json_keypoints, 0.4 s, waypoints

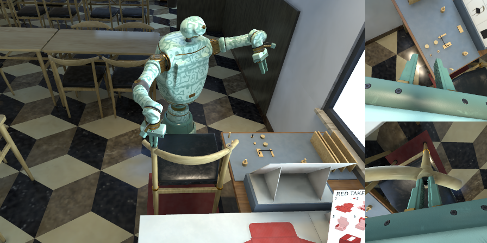R 534 -576 1079, 0 0 -100, -77 -64 0, 9. L 518 245 1225, 49 13 -86, 27 -96 1, 32. Base. Camera 1290 -1043 1976, -58 49 -65, 61 79 5
{"right": {"points": [534.2, -575.9, 1199.0, 545.6, -566.9, 1079.0, 523.3, -585.3, 1079.0]}, "left": {"points": [458.7, 229.4, 1328.6, 524.6, 219.7, 1225.4, 510.6, 270.0, 1225.0]}, "base": [0.0, 0.0, 0.000]}

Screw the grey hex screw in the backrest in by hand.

{"right": {"points": [535.5, -575.4, 1198.9, 545.8, -576.9, 1079.0, 526.1, -573.3, 1078.9]}, "left": {"points": [459.8, 230.3, 1328.8, 525.4, 221.0, 1225.4, 511.4, 271.3, 1225.1]}, "base": [-0.2, -0.5, 0.001]}
